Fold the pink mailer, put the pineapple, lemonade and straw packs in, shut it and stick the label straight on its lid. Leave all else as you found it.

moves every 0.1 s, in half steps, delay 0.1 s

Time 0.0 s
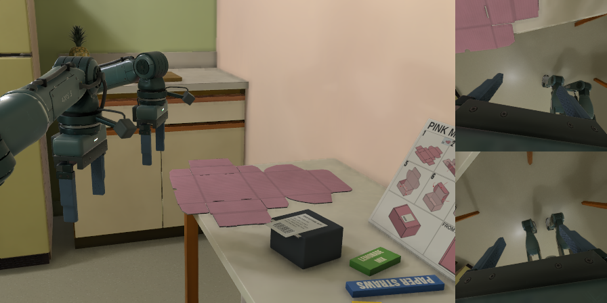C517 R445585451500600500487500401110e434541378 L459593547499600501488501401110e394560576

hold
R500496500 L500496500
R500486500e500486500 L500486500e500486500
R500474500e500472500 L500474500e500472500
R500462500e500462500 L500462500e500462500
R500454500e500458500 L500454500e502458499
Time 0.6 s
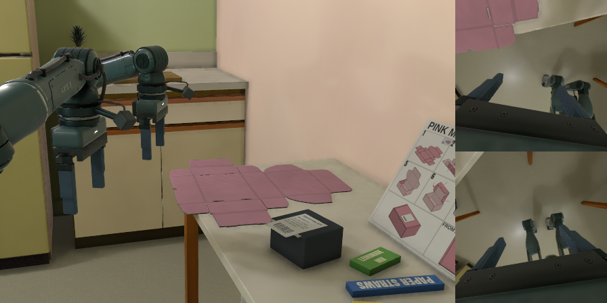C517 R445581451500600500487500401110e434538378 L459589547500600501488501401110e394556576

R500446500e498452501 L500446500e502452499
R498452501e498456501 L500452500e502456499
R500462500e500462500 L500462500e500462500
R500464500e500462500 L500464500e500462500
R500464500e500462500 L500464500e500462500
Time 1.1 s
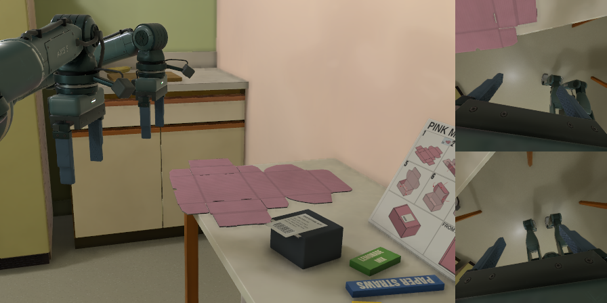C517 R445569451500600500487500401110e434526378 L459576547499600501488501401110e394545576

R500462500e500462500 L500462500e500462500
R500464500e502464499 L500464500e500462500
R500460500e500460500 L500460500e500460500
R500460500e500460500 L500460500e500460500
R500460500e500460500 L500460500e500460500
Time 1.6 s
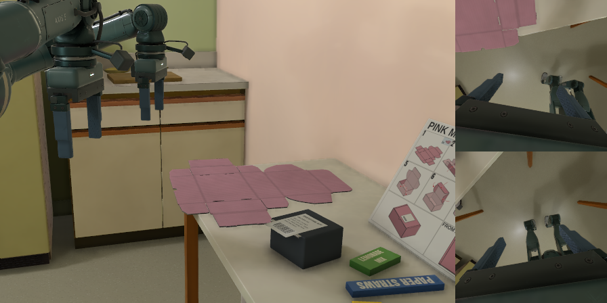C517 R445558451500600500487500401110e434516378 L459565547500600501488501401110e394534576

R500462500e500460500 L500462500e500460500
R500462500e500462500 L500462500e500462500
R500464500e500464500 L500464500e500464500
R500472500e502468499 L500472500e498468501
R500484500e502476499 L500484500e496476501
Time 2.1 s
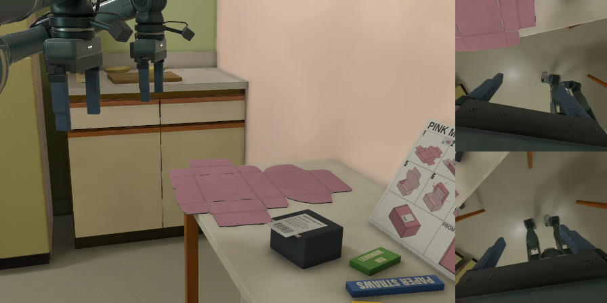C517 R445548451500600500487500401110e434505378 L459555547499600501488501401110e394524576

hold
hold
L500500500
hold
hold
B501501501
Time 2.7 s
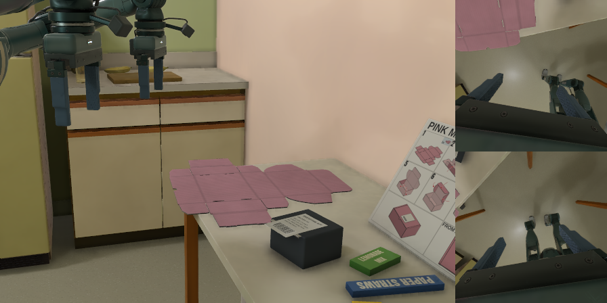C517 R445547451500600500487500401110e434502378 L459554547499600501488501401110e394521576

B502503502
B504506505
B507509508
B510512511
B513515514
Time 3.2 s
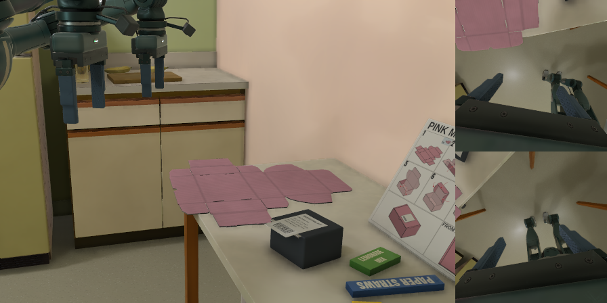C517 R447547455500600500488500401110e437502381 L460554551500600501489501401110e394521578

B515519517
B516521519
B518524521
B520526523
B522529525
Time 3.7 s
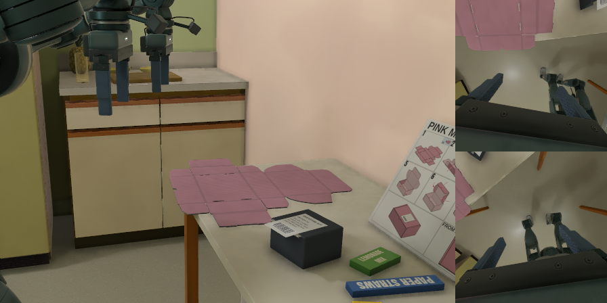C517 R456547472500600500495500400110e450502396 L462554569500600501496501400110e395521590

B524531528
B525533529
B527535530
B528536532
B529537534
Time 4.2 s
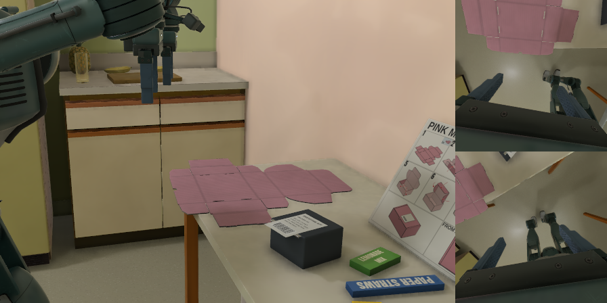C517 R468547499500600500506500400110e469502422 L464554596499600501507501400110e394521609

B529538534
B530540534
B530540535
B530541536
B530541536
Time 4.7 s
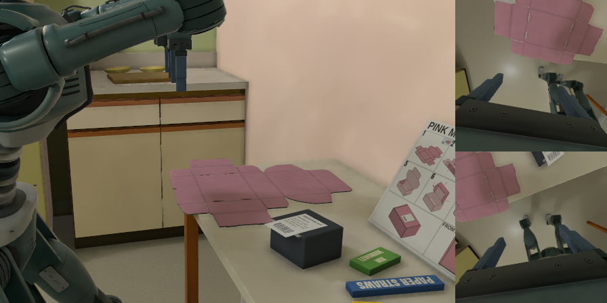C517 R478547533500600500519500402110e490502457 L461554628499600500520501402110e390521632

B531540535
B530539535
B530539535
B529538534
B528537532
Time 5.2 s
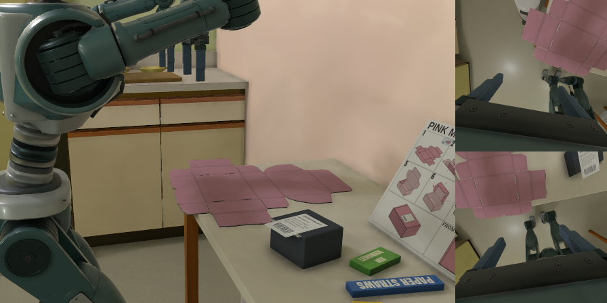C517 R484547569500600500532500405110e505502495 L454554661499600500533501406110e383521656

B526535531
B525534530
B524531528
B523529525
B521527524
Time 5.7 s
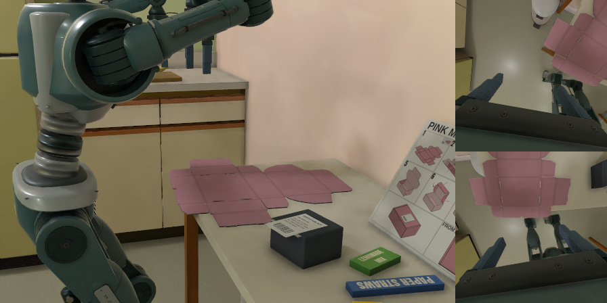C517 R484547600500600500543500410110e515502529 L445554688499600500544500410110e375521675

B519525522
B517522519
B515519517
B513516514
B510513512
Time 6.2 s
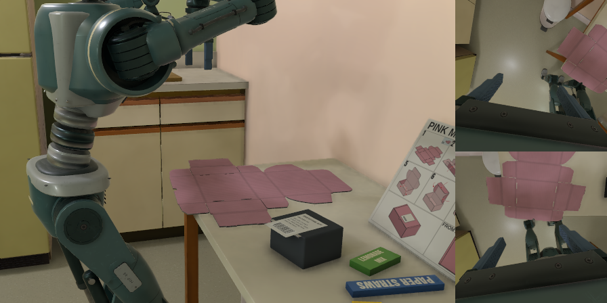C517 R483547620500600500550500413110e519502553 L437554705499600500550501414110e368521687

B508510509
B506507506
B503504503
hold
hold
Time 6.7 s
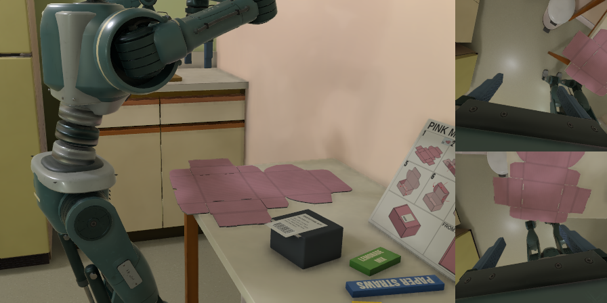C517 R482547627500600500552500414110e520502563 L434554711499600500552501415110e365521692

hold
hold
hold
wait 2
R502504499
R504516494497502499500
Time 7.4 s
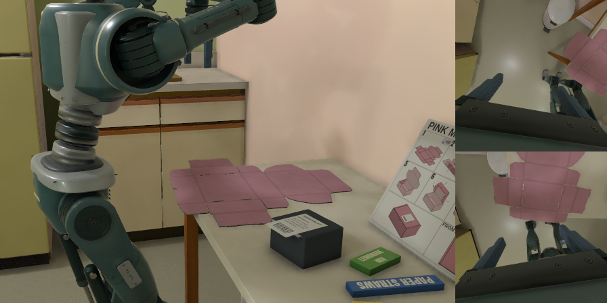C517 R482547627500600500552500414110e520502563 L434554710499600500552501415110e365521692

R507532489497504499500e512528498
R511550483497508497500e518548498
R513566476494510496500e520560497
R510580469494510496500e523574492
R506590462496512495500e521584488
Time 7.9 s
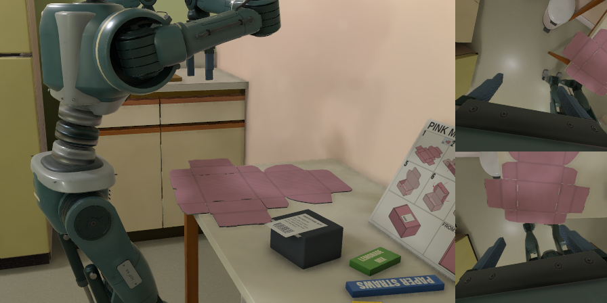C517 R485557623502600497547496412110e523511562 L434554710499600500552501415110e365521692

R500594458496514495500e518594485
R491598452497514497500e512602481
R484594448499514498500e509602471
R476590445501516497500e501606468
R469582443504516499500e494604464
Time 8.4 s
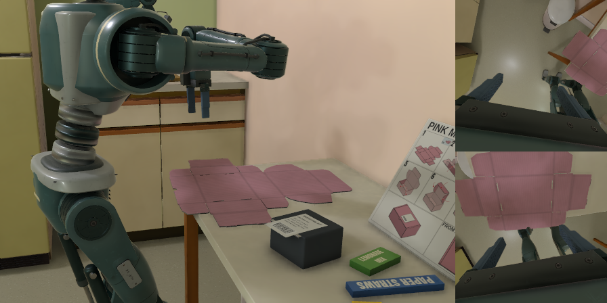C517 R483583611505600493536492407110e527537557 L434554711499600500552501415110e365521692

R463572443504516501500e487598462
R460562446505516502500e481588460
R459550451506516504500e478578461
R461538456506516504500e477566464
R465528461504514505500e478554468
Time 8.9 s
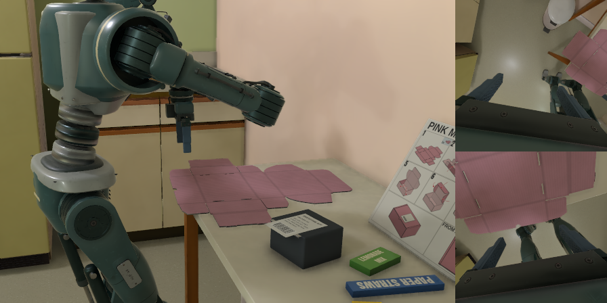C517 R473602596503600497521496402110e523563547 L434554710499600500552501415110e365521692

R470520470504510505500e482542473
R480514480503508503500e487530481
R490506489e492516490
hold
R500500500
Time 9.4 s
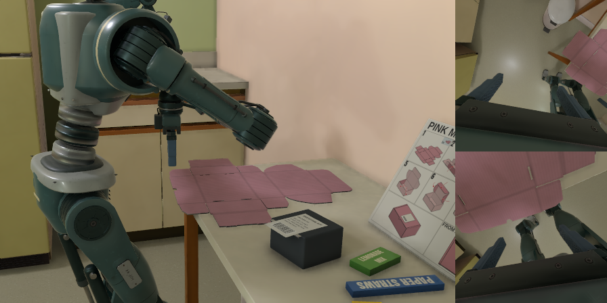C517 R466607589500600500512500401110e519573540 L434554710499600500552501415110e365521692

hold
R500500500
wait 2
L503498503503504501500
L509494507504508505500
L516492509505512509500
L524492508508516510500e531478510
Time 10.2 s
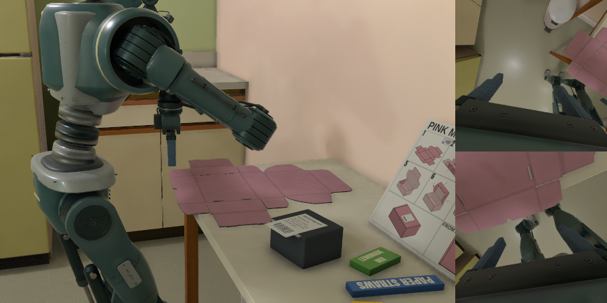C517 R466607589500600500512500401110e519573540 L435553712497600502549504413110e366519693

L531492508510522511500
L541496509508526512500
L553498505509530514500e560472513
L564504496507536514500e576484516
L576512488503542516500e586488514
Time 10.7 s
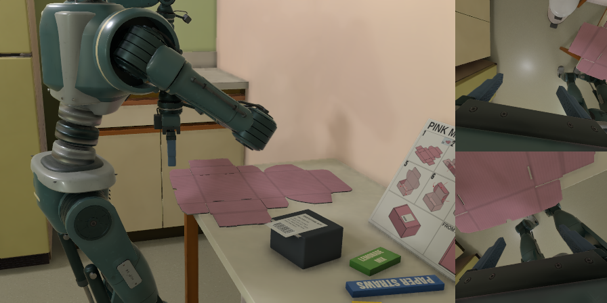C517 R466607589500600500512500401110e519573540 L446552713487598512526516405110e378511695

L588522479502546516500e595494511
L596534466499550515500e600506507
L601548449495552515500e607522502
L602560434489554512500e609536497
L601572420485554512500e607548490
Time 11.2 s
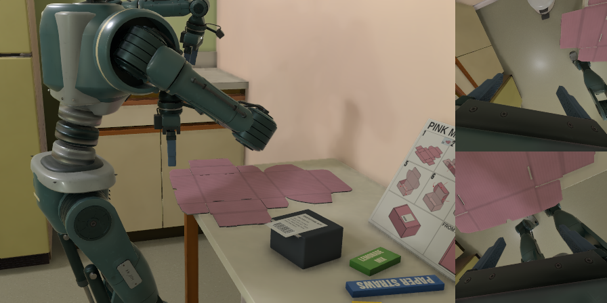C517 R466607589500600500512500401110e519573540 L471561703479596518478514403110e405512698

L596580404481554511500e608564481
L586586391476552509500e599574473
L574588380470550506500e585582465
L561588374468546505500e576588458
L549584370468542505500e564584454
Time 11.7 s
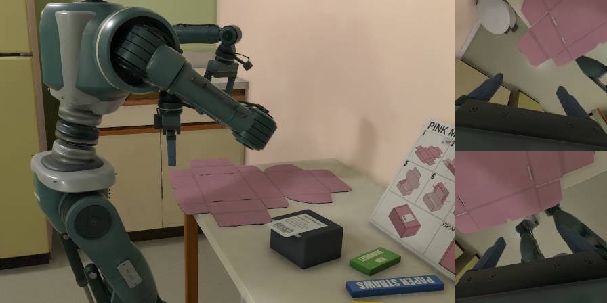C517 R466607589500600500512500401110e519573540 L495583675477597507435490425110e433530691

L537578370467538503500e558586448
L527566378466534501500e543582449
L519556385466530501500e532572448
L510548397471524502500e525564451
L506538409475518501500e518554455
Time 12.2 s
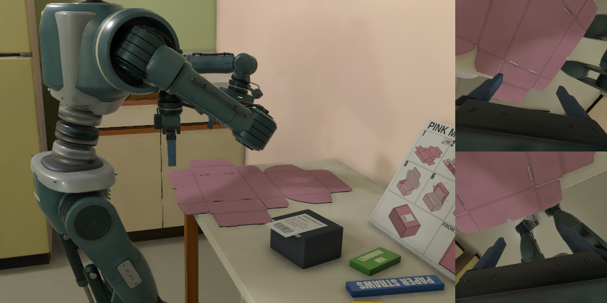C517 R466607589500600500512500401110e519573540 L502602641472595486416468457110e447552677

L502528427479514501500e513542464
L501520444483510500500e509532471
L500512464487506500500e504522482
L500506481494504500500e500512489
L500502494
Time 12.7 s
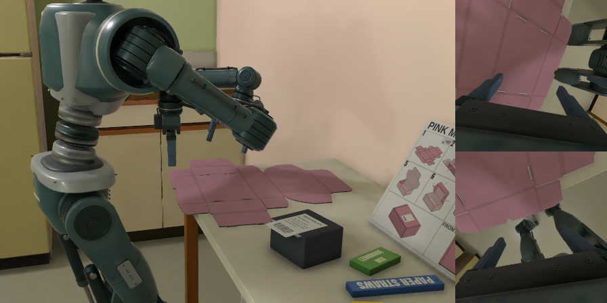C517 R466607589500600500512500401110e519573540 L503608625469591474412462472110e450562668

hold
hold
R496514506500502500460e504492505 L504508494500500500460e506492500
R491530512500502500460e508484512 L509518484500500500460e513488495
R489542517500500500460e509478520 L515528476500500500460e517496483
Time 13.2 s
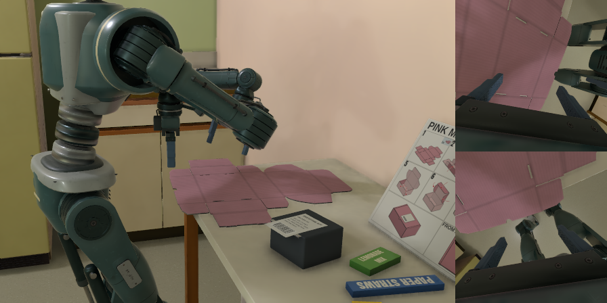C517 R466609590500600500511500401100e519572541 L503610624469591474412462472110e451562667

R488552519500500500460e500490519 L520536472
R487558522501500502460e490508514 L522540467
R485558522501500502460 L523542464500498500460
R488554521500500500460 L521544465500498500460
R490548520500500500460 L518544472500500500460
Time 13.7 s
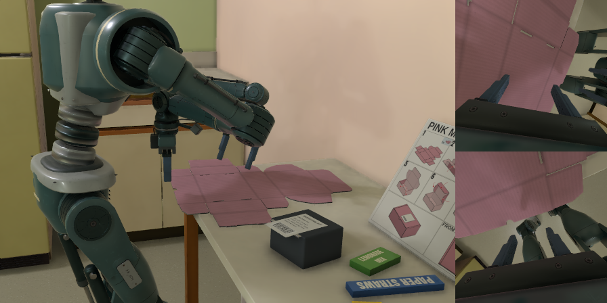C517 R462624595500600500511500401055e518572545 L509620615468591473412461472082e456564659

R495542521500500500460 L512544481499500498460
R496538518501500502460 L507542489501500497460
R497534516500500500467 L503538497502500499460
R498528511e485516499 L502534499500500500460
R500522506e489514493 L500528500500500500460
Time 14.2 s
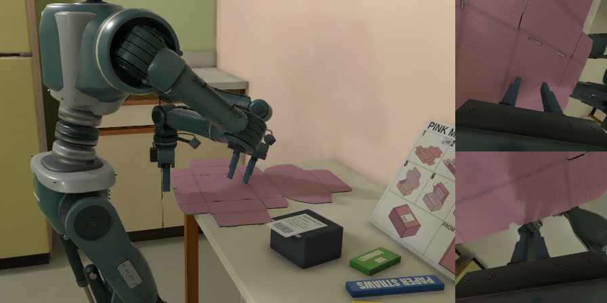C517 R461635600500600499511499401010e514577547 L511631612469591474412462472037e458567651

R501518504 L498524501
R503516501 L498520501
R502514499 L499516498
R504512501 L497518499
R510508503 L495518498
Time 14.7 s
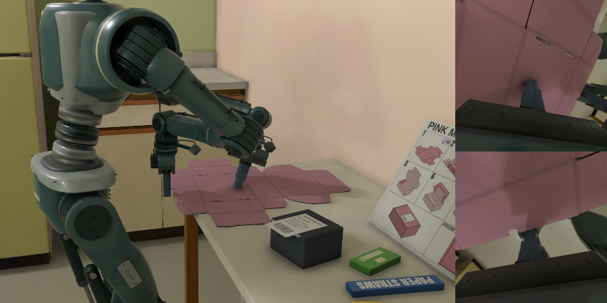C517 R462639601500600500511499401000e512579546 L511636612469591474412462472000e459568648

R514506504 L495518498
R514504504
R509500501
R509500501500500500500
hold
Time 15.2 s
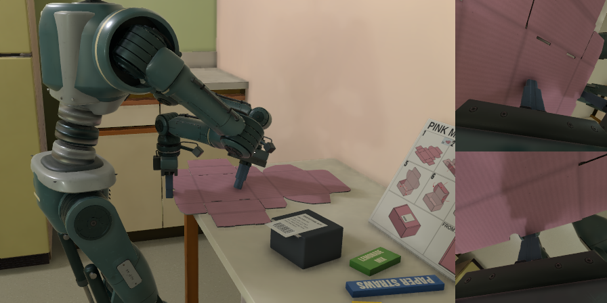C517 R463640601500600500512500401000e512579545 L511636612469592474412462472000e459568648

hold
R511498502499504498500 L492522496
R516496503 L490526497
R516498503504504499500 L489526498498500501500
R516498503508504499500
